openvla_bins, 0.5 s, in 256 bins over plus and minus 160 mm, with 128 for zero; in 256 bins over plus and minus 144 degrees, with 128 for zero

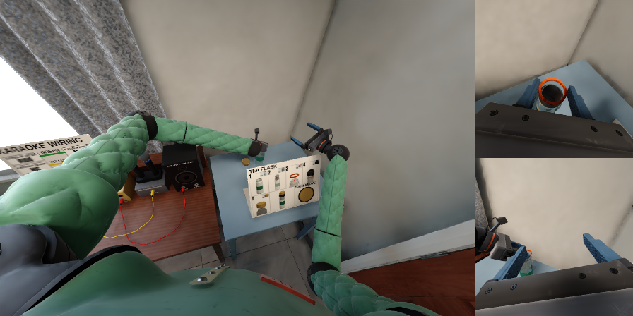R 339 -139 838, -55 -58 60, 77 -63 8, 110. L 154 -95 1009, 36 -21 91, 90 32 -28, 54. Base. Camera 1656, 0 -66 -75

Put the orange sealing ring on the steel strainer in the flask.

128 128 128 128 128 128 255 128 137 137 128 128 128 111 128 128 128
